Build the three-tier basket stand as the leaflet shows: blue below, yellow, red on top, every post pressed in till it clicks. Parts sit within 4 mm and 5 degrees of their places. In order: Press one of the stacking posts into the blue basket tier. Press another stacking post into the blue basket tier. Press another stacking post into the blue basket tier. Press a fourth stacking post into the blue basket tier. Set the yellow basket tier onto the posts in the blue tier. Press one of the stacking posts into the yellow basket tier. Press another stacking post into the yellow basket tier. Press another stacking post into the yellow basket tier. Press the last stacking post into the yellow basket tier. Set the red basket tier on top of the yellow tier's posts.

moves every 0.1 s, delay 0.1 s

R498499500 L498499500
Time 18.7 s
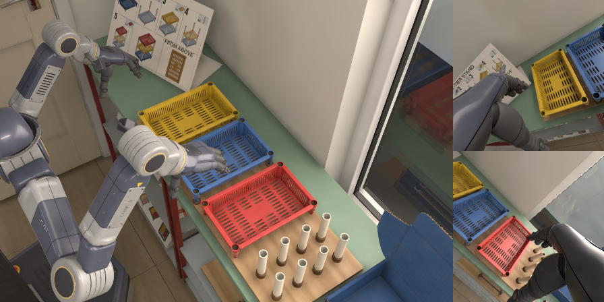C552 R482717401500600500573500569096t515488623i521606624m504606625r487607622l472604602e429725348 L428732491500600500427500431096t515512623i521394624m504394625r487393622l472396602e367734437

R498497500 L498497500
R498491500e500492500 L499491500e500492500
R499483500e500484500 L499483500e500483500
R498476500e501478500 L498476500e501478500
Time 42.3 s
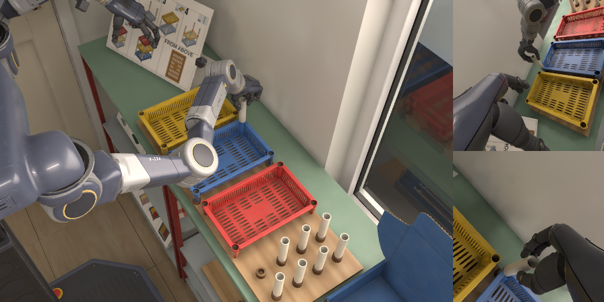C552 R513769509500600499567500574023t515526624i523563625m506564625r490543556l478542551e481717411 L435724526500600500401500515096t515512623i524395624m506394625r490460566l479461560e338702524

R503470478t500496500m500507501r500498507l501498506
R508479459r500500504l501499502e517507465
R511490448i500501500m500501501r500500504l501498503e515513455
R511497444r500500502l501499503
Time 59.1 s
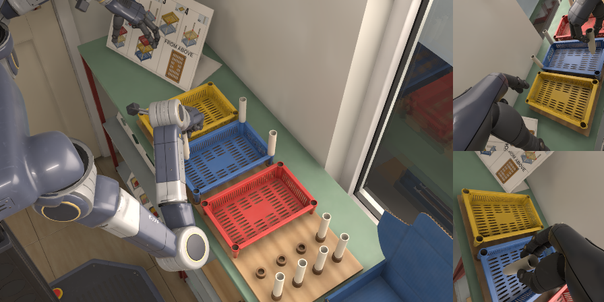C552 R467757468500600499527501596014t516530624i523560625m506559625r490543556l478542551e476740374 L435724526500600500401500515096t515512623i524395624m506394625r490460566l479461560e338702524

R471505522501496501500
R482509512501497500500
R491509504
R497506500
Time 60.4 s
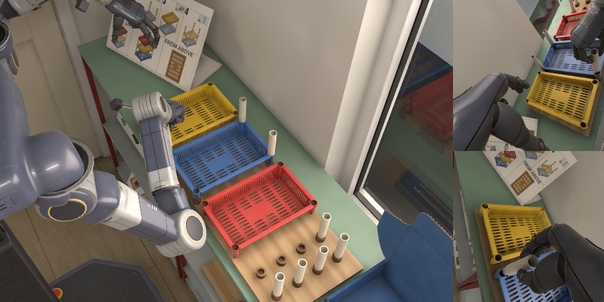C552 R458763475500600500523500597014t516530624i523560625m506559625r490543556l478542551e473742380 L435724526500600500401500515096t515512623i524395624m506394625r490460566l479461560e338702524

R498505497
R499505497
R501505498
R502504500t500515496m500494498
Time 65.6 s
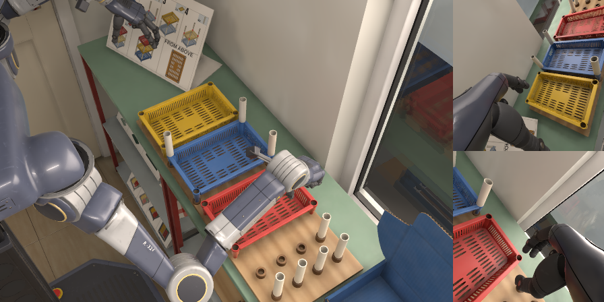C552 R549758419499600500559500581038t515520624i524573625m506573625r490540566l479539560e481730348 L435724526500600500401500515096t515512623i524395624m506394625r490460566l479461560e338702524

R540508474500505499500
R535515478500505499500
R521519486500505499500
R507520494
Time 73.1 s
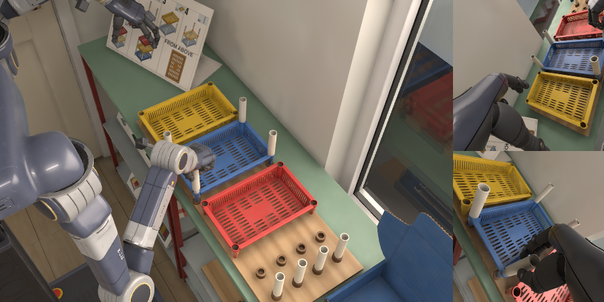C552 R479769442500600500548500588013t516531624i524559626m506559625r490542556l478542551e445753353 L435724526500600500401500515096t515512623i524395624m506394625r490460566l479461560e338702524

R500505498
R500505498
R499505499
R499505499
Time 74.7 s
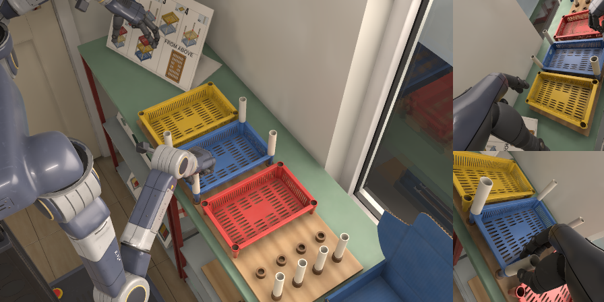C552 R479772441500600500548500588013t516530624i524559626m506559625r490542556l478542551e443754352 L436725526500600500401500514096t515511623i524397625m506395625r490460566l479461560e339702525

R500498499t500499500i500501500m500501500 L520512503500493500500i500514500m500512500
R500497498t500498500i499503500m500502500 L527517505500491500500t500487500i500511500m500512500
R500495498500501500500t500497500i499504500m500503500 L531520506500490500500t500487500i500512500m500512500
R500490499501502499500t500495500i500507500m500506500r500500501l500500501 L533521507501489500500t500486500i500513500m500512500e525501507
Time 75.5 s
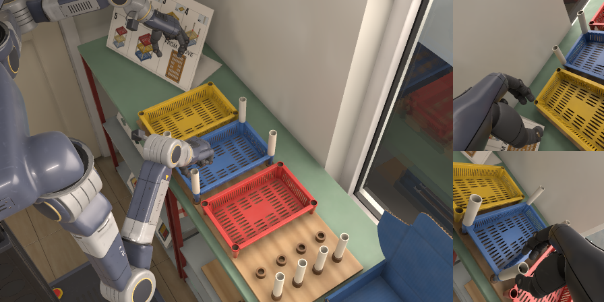C552 R476760445503600503557496582034t515521624i524570626m506570625r490541560l478540554e449753358 L462742532500600500401500484039t515481624i524428625m506426625r490460566l479461560e359705529

R474490537503511497500r500500504l500500503e530493534 L530520507500489500500t500498500m500504500
R470496541503510497500m501500500r500500502l500500502e525492543 L532520507500489500500t500501500i500501500m500501500
R468499544503510497500t499501500r500500502e521490550 L533520508501488499500t500493499i500504499m500504499r500500498l500500499
R467499545504510497500e516487556 L533521507501488499500t500497500i500502500m500502500r500500499l500501500
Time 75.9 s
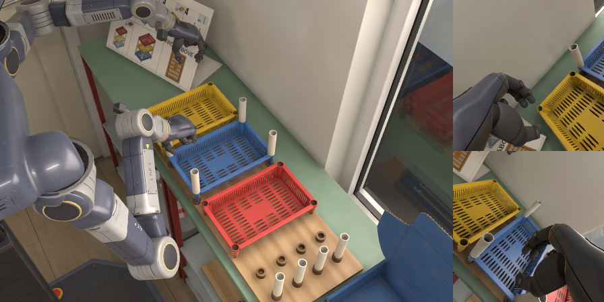C552 R465757463509599506569490572032t516523624i524570626m506570625r490540565l478540558e461750376 L476751536500600500405500467034t515479624i524430625m506429625r490460566l479461560e373707529

R466500545504510497500l501500501e509485558 L532523507501489499500t501490498i499505499m500505498r500499498l500500498
R466502545504511497500e499484559 L531525507501489500500t500501500i500498500m500499500r500500501l500500501
R467509544504511497500e490485553 L527529506500490500500
R469519541504510497500l500499501e483488543 L523533504500492499500r500500501l500500501
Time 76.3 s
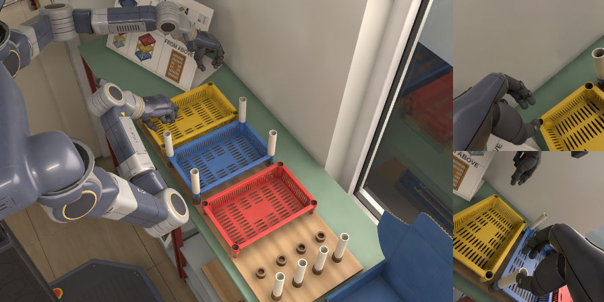C552 R451759483515599509580483558032t515523624i524570626m507570625r490540566l479540559e461743401 L490762540499600499412499453028t515475624i524431625m506431625r490460566l479461560e387709525

R477532530503507498500e482496525 L516535503501494499500
R487544516502504499500e486504506 L509535501501496499500
R495544505 L504530499
R498534500 L501521498
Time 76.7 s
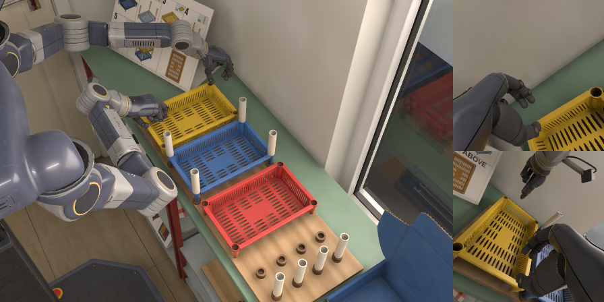C552 R445775493518598510584480551032t515523624i524570626m507570625r490540566l478539560e455743407 L495777541500600500415500448031t515476624i524430625m506430625r490460566l479461560e394715520

R499521498501499500500 L500511499
L499504499
hold
hold
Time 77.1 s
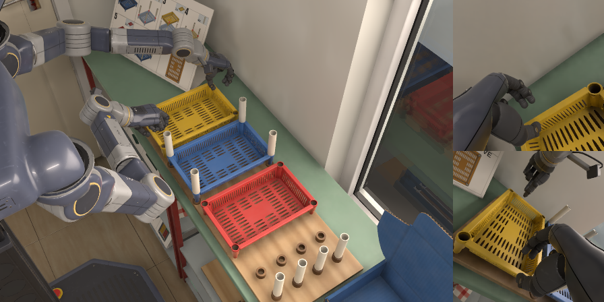C552 R445781492518598511583479552032t515523624i524570626m507570625r490540566l478539560e454744405 L495781541500600500415500447031t515476624i524430625m506430625r490460566l479461560e394716519

hold
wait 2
L500498497
hold
L500498498
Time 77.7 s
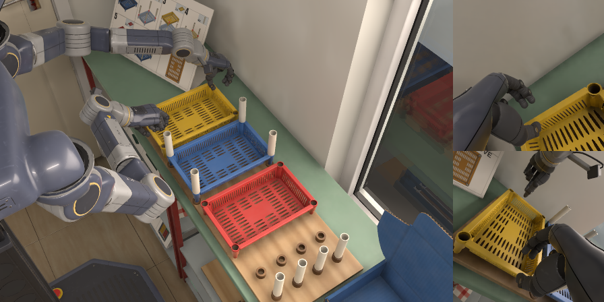C552 R445781492518598511583479552032t515523624i524570626m507570625r490540566l478539560e454744405 L495780541500600500415500447031t515476624i524430625m506430625r490460566l479461560e394716519

hold
hold
R500506499t500503500i500495500m500496500 L499505498t500497501i500503501m500503501
R500513499t500504500i500494500m500495500 L499512498t500496501m500504501
R500519500t500504500i500494500m500495500 L498520498t500496500i500504500m500504500
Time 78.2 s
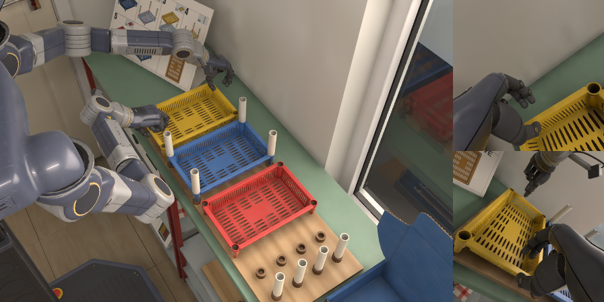C552 R445784493518598511583479552026t515526624i524567626m507567625r490540566l478539560e453745405 L495783540501600500415500448028t515475625i524432626m506432626r490460566l479461560e394717519

R501523500t500504500i500494500m500495500 L497525498t500494500i500506500m500506500e505507494
R501521500t500503500i500494500m500495500 L497522498t500495500i500506500m500506500
R501515500t500503500i500494500m500495500 L498515498t500496500i500505500
R500507499t500504500i500494500m500495500 L499508498t500495500i500506500m500506500
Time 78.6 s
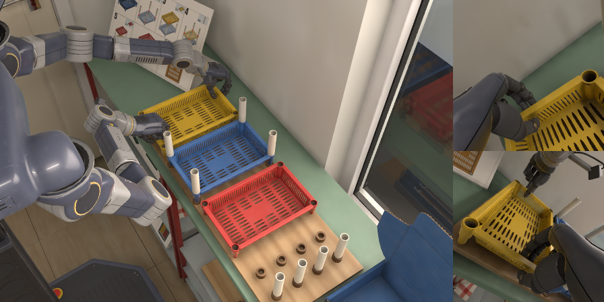C552 R446793493518598511583479552016t515529624i524560626m507561625r490540566l478539560e452746404 L494792540500600500415500447015t515469625i524438626m506439626r490460566l479461560e395720516

Ri500494500m500495500 Lt500495500i500506500m500506500
Rt500504500i500498499m500495500 Lt499500500i500506500m500506500
Rt500504500m500497500 Lt500501499i500507499m500506499
Rt500504500m500500499 Lt500498499
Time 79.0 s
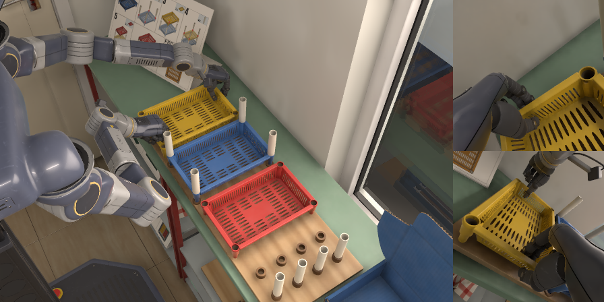C552 R446793493518598511583479552009t515533624i524557626m507557626r490540566l478539560e452746404 L494793540500600500415500448009t515468625i524444626m506445626r490460566l479461560e396721516

Rt500504500 Lt500490498i499502499m500502499l500500499
Rt500504500i499500500 Lt501482496i498504498m500504498r500500497l500500497
R500498499t500504500 L499497498t502476492i498508496m500507496l501500497
R500489499t500504500i500499500 L500488499i498510496r500500497
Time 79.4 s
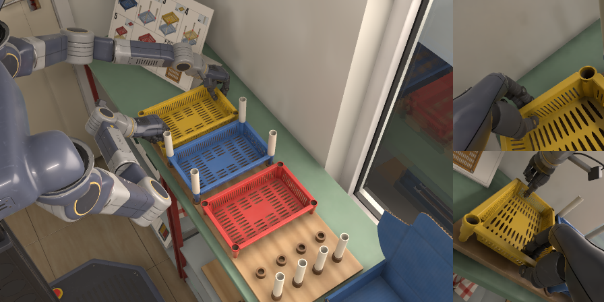C552 R446793493518598511583479552005t515538624i524559626m507559625r490540566l478539560e452746404 L494793540500600500415500447001t515464624i523446625m506450624r490460564l478461557e395721516

R499477499e506495504 L500476499t502479492i498512495m499506496r500500497l501499498
R499462498t500506497i499495498m499496498r500500499l501500499e508493507 L500461499l501499498
R500451498t501514494i498490496m499491496r500500497l501500497e508491510 L500451499i497511496r500500497l500500498
R500445499t502519491i497488495m499489495e508489513 L500445499r500500497l500500498
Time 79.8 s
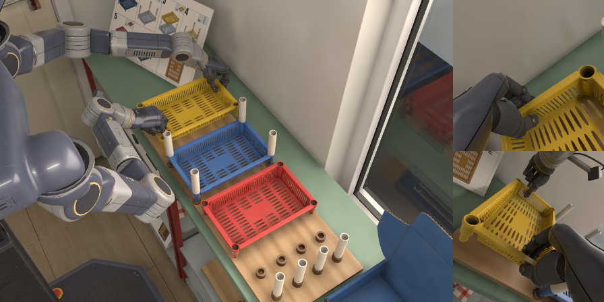C552 R446778493518598511583479552002t515541623i524558625m506558625r490540565l479539559e455743406 L494778540500600500415500447000t516464624i524447625m505450623r490460561l479460555e393715520

R500444498t502517493i498488496m499489495r500500497l501500497e508486516 L500442499
R500445496r500500497l501501497e508484517 L501442497m500505497r500499497l500499498
R503448492t502515494 L504446492
R512463478r500500497l500500498 L513461477
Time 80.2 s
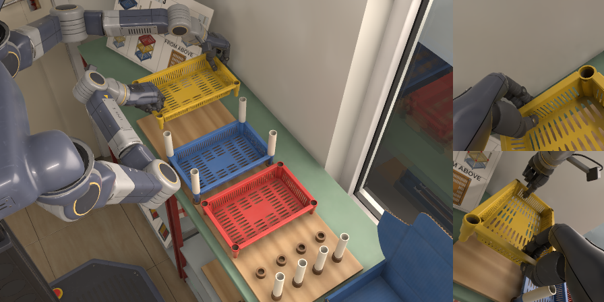C552 R446754492518598512583478552000t516543623i524557625m506558625r490540561l479540555e458737413 L494755539500600500415500447001t515464624i524447625m505450623r490459558l479459553e393706525

R522480462r500500497l500500498 L524477462r499499499l500499498e526487493
R529493453 L529490453e532490488
R530498450 L531495451e534493484
R529500451t501515494r500501498l500501499 L529498451t501479492m501505498r500499499e536496480
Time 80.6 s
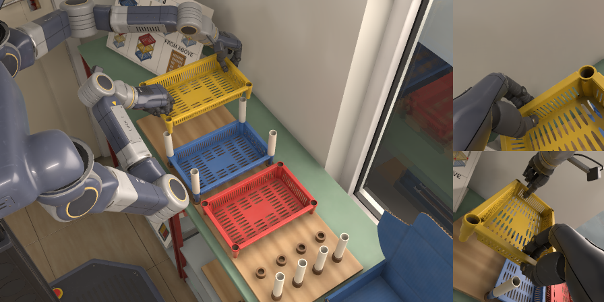C552 R458749474518598512583478552000t516543623i524557625m506557625r490540558l479540553e464743397 L506749521500600500415499447001t515464624i524447625m505450623r490458557l478458551e405701520

R528500453e500515450 L528498453e534497477
R526500455e494514450 L527499455e533497474
R523501459r499501499l500501499e487513454 L524500459e530497474
R516506472 L516504473
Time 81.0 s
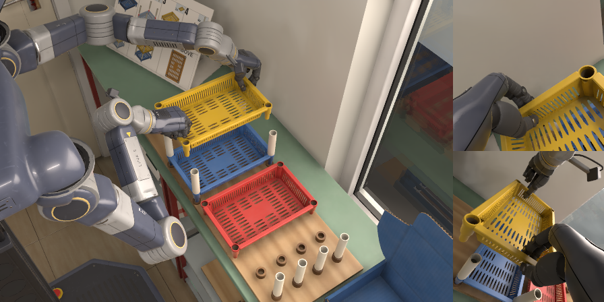C552 R470749455518598512583478552000t515542623i524557625m506557625r490541557l479541552e460750375 L518749501500600500415500447001t515464624i524447625m507451624r490458556l478458551e419700510

R508510486 L507509487
R501509495i497489495r500502499 L501509497
R499505500 L499505501
R499503500 L499501501
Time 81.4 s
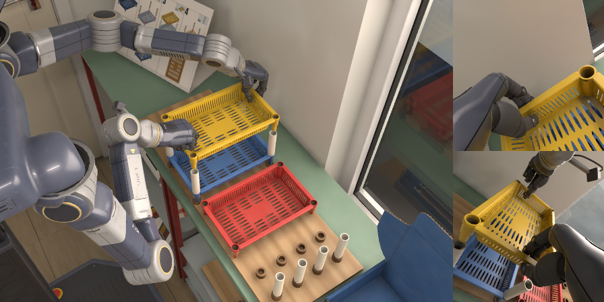C552 R472752451518598512583478552000t515543623i523557625m506557625r490543556l478541551e455752368 L520753498500600500415500447001t515464624i524447625m507451624r490458556l478458551e421701507

hold
hold
hold
hold
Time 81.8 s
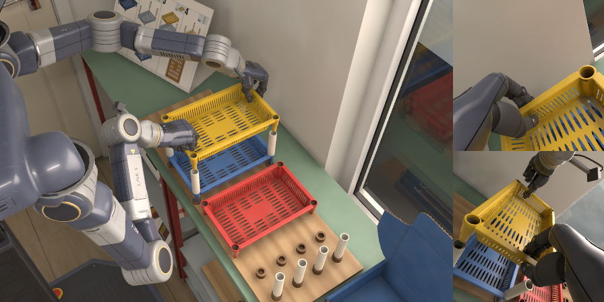C552 R472753451518598511583478552000t515543623i523557625m506557625r490543556l478541551e455753368 L520753498500600500415500447001t515464624i524447625m507451624r490458556l478458551e421701507

R498502499 L498500501501500500500
R498505499500500501500 L497502501
R498506499501499501500 L497503501502499500500
R499506499 L498504501
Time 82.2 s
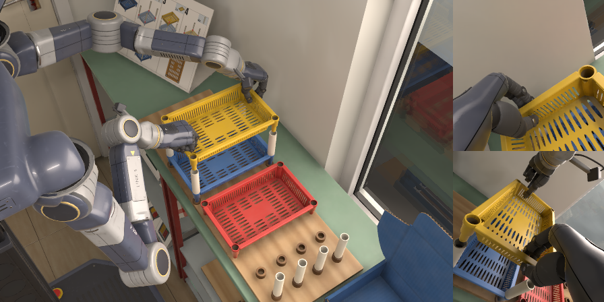C552 R472754451518598512583478552000t515543623i523557625m506557625r490543556l478541551e453753366 L519754498499600501415500447001t515464624i524447625m507451624r490458556l478458551e421702507

R499506499 L499504500
R499506499 L499505500500501499500
R499506499 L499505500
R499506499 L499505500
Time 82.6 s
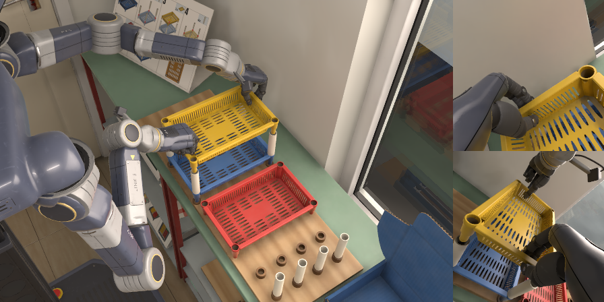C552 R472757451518598513582478552000t515543623i523557625m506557624r490543556l478541551e450754364 L519757498499600501415500447001t515464624i524447625m507451624r490458556l478458551e421703507

R499506499 L499504500
R499506498 L499504500
R499505498 L499504500
R498505498 L499505499
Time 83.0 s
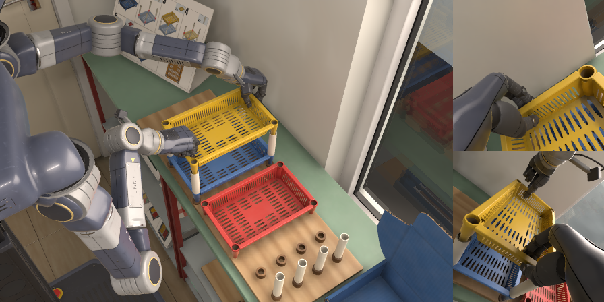C552 R472759451518598513582478552000t515543623i523557625m506557624r490543556l478541551e449754363 L519759498499600501415500447001t515464624i524447625m507451624r490458556l478458551e421704506

R498506499 L499505499
R499506499t501514495 L499504500
R499504499 L499503500
hold
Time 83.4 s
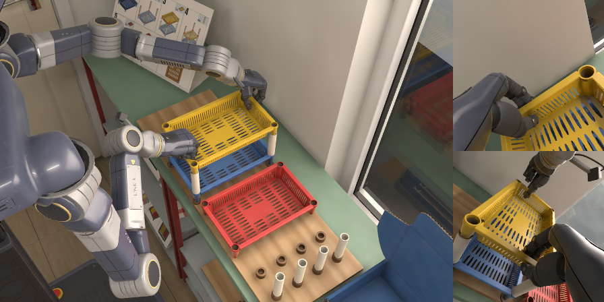C552 R472761451518598513582478552000t515542623i523557625m506557624r490543556l478541551e449754361 L519761498499600501415500447000t515464624i524447625m507451624r490458556l478458551e421705506

hold
R498501498t500508497i500494498m500495498 L500500500t501489497i499506498m499502499
Rt500500499i500499500m500499500 L500500501t500501500i500501500m500501500
R497500498t500498500i500501500m500501500 L500499501t500501500i500498500m500498500
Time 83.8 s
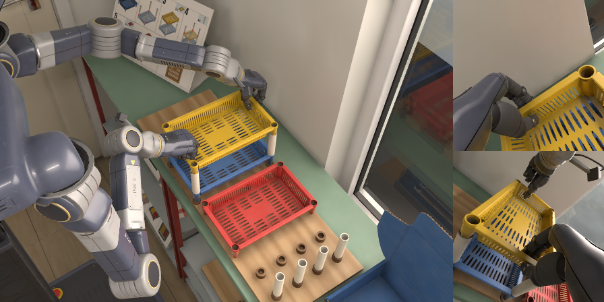C552 R472761451518598513582478552001t515542623i523558625m506558625r490543556l478541551e449754361 L520761498500600501415500447002t515466625i524447625m506451624r490458556l478458551e421705506

Rt500497500i499502500m500502500 L500499501t500502500i500497500m501497500
R497500498t500496500i499503499m500503499 L500499501t500502499i500496500m500495500
R497498498t500490501i500508500m500507500r500499502l500499502 L500498501t500506499i500491500m501488501r500501502l500501501
R498490499t500483501i500516499m500515499r500497503l501497503 L500489500500502500500t499512499i500486500m500483501r500503503l501502505
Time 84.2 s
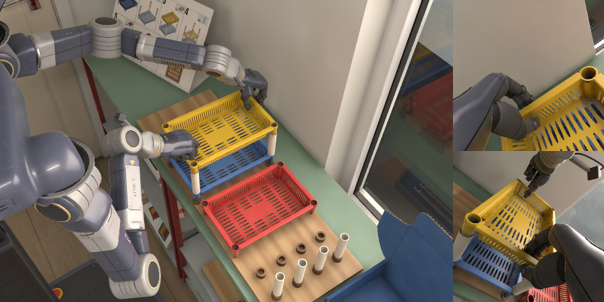C552 R471761450517598512583479552011t515537623i523563625m506563625r490543556l478541551e449754361 L520761499500600501415500447012t516471625i524442625m507445624r490458556l478459551e421705506

R500480499499499501500t500484501i501514500m500515500r500499505l500498505e504500514 L498478500500504500500t499512499m500485501r500501506l500501504e499489506
R507471494498498501500i501506500m500507500r500499503l500499503e518495515 L490468502500507500500t500504500m499491501r500501504l501502504e491485515
R517466489498497501500m500500501r500500502l500500502e528491511 L480462505500510500500t500498500r500500503l500501504e482487523
R529476482499496502500r500501504l501500502e517493495 L466469510500511500500r500500502l501501504e469494529
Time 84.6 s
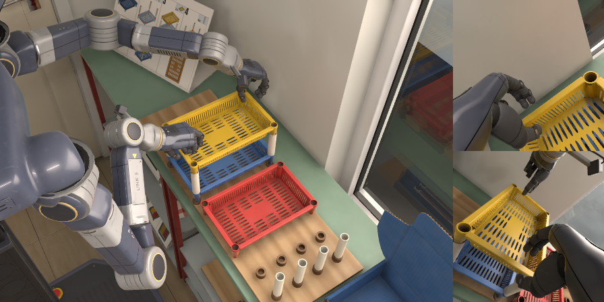C552 R475750448515598511581481555038t514522624i524575625m506575625r490541561l478539556e455752366 L516748500500600502410501456034t515479624i524430625m507430625r490460562l479461556e417700512

R538490475498496502500r500500504e502497480 L455479513499511500500r500500502l500499503e458500532
R542498471498497502500i500499500e496498475 L449484514499511500500r500500502l501500502e453503529
R542499470499497501500l500500502e497497477 L448486514499511500500r500500502l500500501e451503525
R542501468499497501500r500499501 L448487515499510501500r500500502
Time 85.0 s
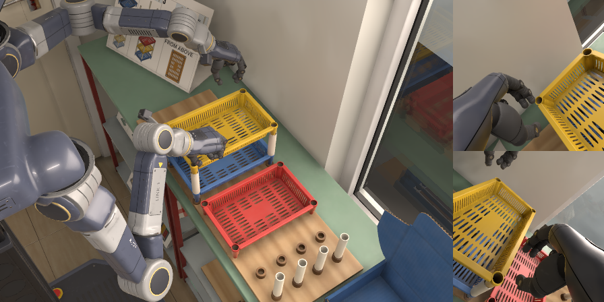C552 R492748436512599509579485560037t514521624i524573625m506573625r490541565l479539558e455751357 L496740506501600501404501471032t515477624i524430625m506430625r490460564l479461559e396700525

R540502466498497502500t501499500r500499501 L449487515499510501500r500500502
R537503463498497502500 L450487515500511501500
R533504460498496501500r500500501e496495480 L449487515500511501500e450500508
R529505458498496501500e494495480 L448486515499511501500e449499504
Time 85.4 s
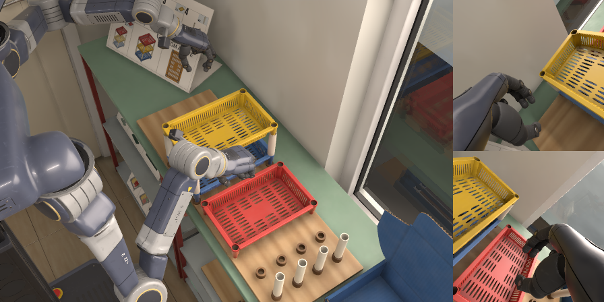C552 R509749421508599507576489565038t515520624i524573625m506573625r490540566l478539559e453750348 L474735513501600501401501486032t515477624i524430625m506430625r490460566l478461559e374701530

R526506455498497502500e494495482 L449486515499511501500e451501500
R523508454498497502500e493496483 L449487515499510500500e453503496
R521509453498497502500e493496484 L449487515499510500500
R519508452499497501500e493495485 L450487515499510501500
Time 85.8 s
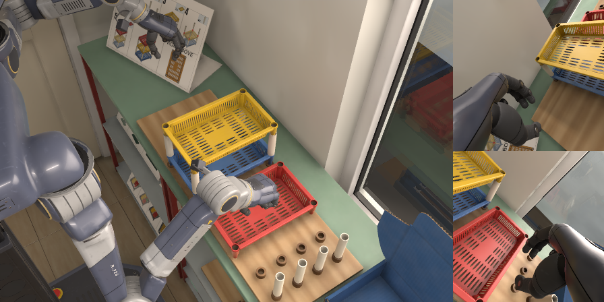C552 R520753401505600504573493568038t515520624i524573625m506573625r490540566l478539559e449748341 L452729520501600501400501502032t515477624i524430625m506430625r490460566l478461559e352702529

R518508452498497501500 L454487514500510501500
R518509451498497502500 L463490511500508500500
R517511452498497502500 L474493507499506500500
R516516457498496502500 L487496503499503501500
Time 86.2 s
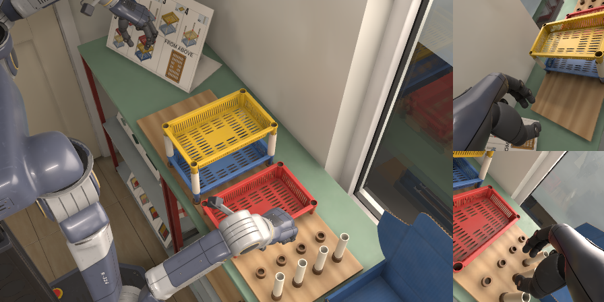C552 R527757379503600502569497572038t515520624i524573625m506573625r490540566l478539559e448745335 L436725525501600500401501514032t515477624i524430625m506430625r490460566l478461559e339704524

R513522464498496502500 L496498501
R508523478
R503521491499499500500e496501500
R499512498499499500500
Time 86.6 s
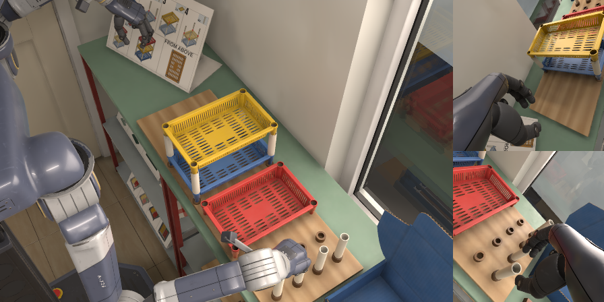C552 R531767369500600500566499575038t515520624i524573625m506573625r490540566l478539559e447745333 L435725526500600500401500514032t515477624i524430625m506430625r490460566l478461559e339704524

hold
R499500500
hold
L499500499
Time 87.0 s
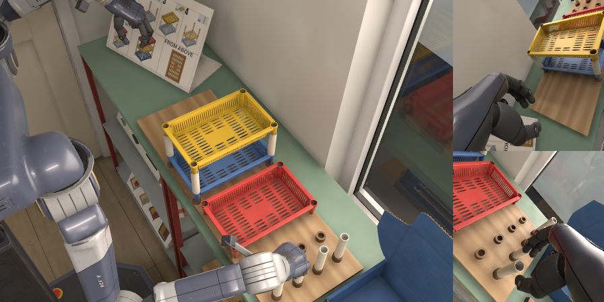C552 R531768369500600500566500575038t515520624i524573625m506573625r490540566l478539559e446745333 L435725526500600500401500514032t515477624i524430625m506430625r490460566l478461559e339704524

hold
R499499500
R498499501
hold
hold
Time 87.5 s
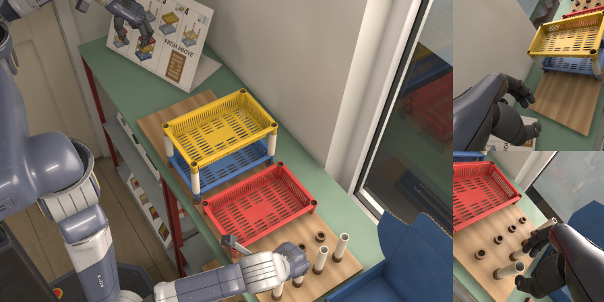C552 R531768369500600500566500575038t515520624i524573625m506573625r490540566l478539559e446745333 L435725526500600500401500514032t515477624i524430625m506430625r490460566l478461559e339704524

hold
R499505499t500504500i500496500m500495500
R499511499
R499518499t500504500i500496500m500495500
R499522499t500504500i500496500m500495500
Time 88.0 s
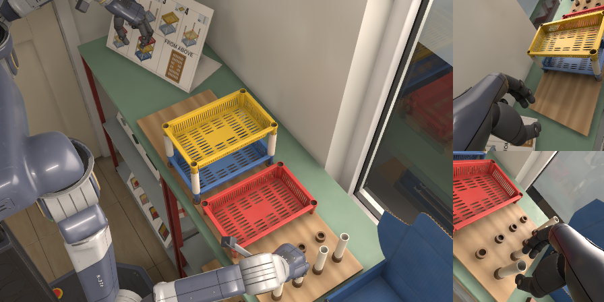C552 R531771369500600500566500575031t515523624i524570625m506569625r490540566l478539559e445746335 L435725526500600500401500514032t515477624i524430625m506430625r490460566l478461559e339704524

R499520499i500496500m500495500
R499514499t500503500i500496500m500495500
R499507499t500503500i500496500m500495500
Rt499504500i500496500m500495500
